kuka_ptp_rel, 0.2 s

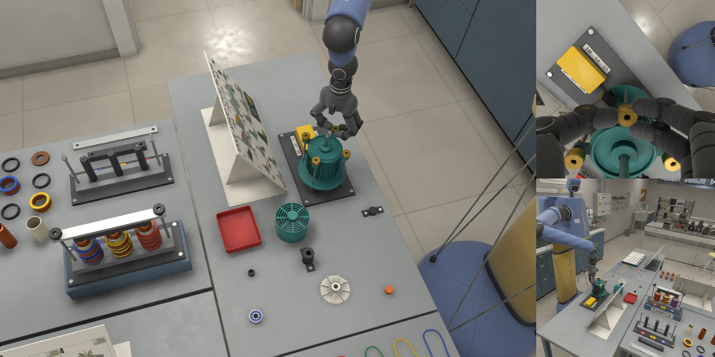R joints 94 62 -118 119 -67 -9 9, 584 -394 175, -2 2 -100, -71 71 3, 12, tips 0 -19 158, 15 16 160, -15 15 160. Torso joints 897. Base. Camera 1033 484 1357, -15 -54 -83, -96 27 0

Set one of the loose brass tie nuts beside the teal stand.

PTP_REL {A1 0.37, A2 0.20, A3 0.25, A4 0.25, A5 -0.50, A6 0.31, A7 0.12}
GRIP(0.0)
